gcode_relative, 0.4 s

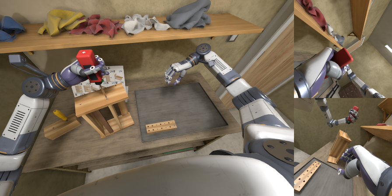R 521 -266 311, -20 39 -90, 2 92 39, 30, tips 15 24 124, 21 69 125, 4 69 126, -12 70 122, -28 72 109. L 448 56 525, -48 -86 14, -88 47 -10, 0, tips 19 -41 118, 21 -54 120, 6 -43 118, -11 -42 111, -28 -60 110. Base. Head -14 52. Camera 123 -18 737, 60 -15 -79, -24 -97 0

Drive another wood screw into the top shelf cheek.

T1 G91 G1 X0.0 Y0.0 Z0.0 A0.0 B0.0 C0.0 S30.9
T2 G91 G1 X0.6 Y-2.4 Z-12.6
